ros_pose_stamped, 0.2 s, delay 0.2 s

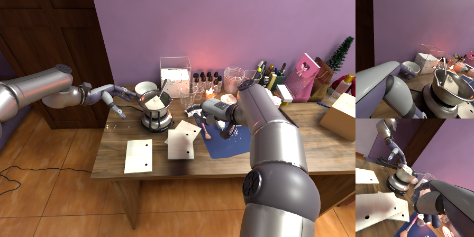R 736 -108 90, 19 24 -95, 58 75 31, 0, tips 36 86 104, 29 124 133, 6 28 84, -11 25 77. L 759 204 89, 10 -76 -64, -99 -14 1, 106, tips 16 13 135, 28 -115 137, 6 -116 138, -18 -116 134. Camera 215 -134 634, 68 16 -71, 25 -97 2
right_pose: {position: {x: 0.7364, y: -0.1081, z: 0.0901}, orientation: {x: 0.320, y: 0.935, z: 0.147, w: 0.050}}
right_gripper: {position: 0.0000}
right_thumb: {thumb_x: 0.0361, thumb_y: 0.0859, thumb_z: 0.1036}
right_index: {index_x: 0.0294, index_y: 0.1242, index_z: 0.1327}
right_middle: {middle_x: 0.0055, middle_y: 0.0276, middle_z: 0.0837}
right_ring: {ring_x: -0.0106, ring_y: 0.0246, ring_z: 0.0770}
left_pose: {position: {x: 0.7591, y: 0.2040, z: 0.0889}, orientation: {x: 0.684, y: -0.592, z: 0.319, w: 0.283}}
left_gripper: {position: 0.1056}
left_thumb: {thumb_x: 0.0164, thumb_y: 0.0128, thumb_z: 0.1353}
left_index: {index_x: 0.0284, index_y: -0.1150, index_z: 0.1372}
left_middle: {middle_x: 0.0055, middle_y: -0.1161, middle_z: 0.1379}
left_ring: {ring_x: -0.0177, ring_y: -0.1163, ring_z: 0.1336}

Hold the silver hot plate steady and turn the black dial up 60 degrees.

right_pose: {position: {x: 0.7320, y: -0.1171, z: 0.1040}, orientation: {x: 0.319, y: 0.935, z: 0.146, w: 0.048}}
right_thumb: {thumb_x: 0.0361, thumb_y: 0.0858, thumb_z: 0.1036}
right_index: {index_x: 0.0293, index_y: 0.1242, index_z: 0.1328}
right_middle: {middle_x: 0.0055, middle_y: 0.0280, middle_z: 0.0830}
right_ring: {ring_x: -0.0105, ring_y: 0.0246, ring_z: 0.0769}
left_pose: {position: {x: 0.7523, y: 0.2538, z: 0.1165}, orientation: {x: 0.683, y: -0.593, z: 0.318, w: 0.284}}
left_thumb: {thumb_x: 0.0162, thumb_y: 0.0123, thumb_z: 0.1358}
left_index: {index_x: 0.0281, index_y: -0.1149, index_z: 0.1372}
left_middle: {middle_x: 0.0055, middle_y: -0.1162, middle_z: 0.1377}
left_ring: {ring_x: -0.0174, ring_y: -0.1162, ring_z: 0.1333}
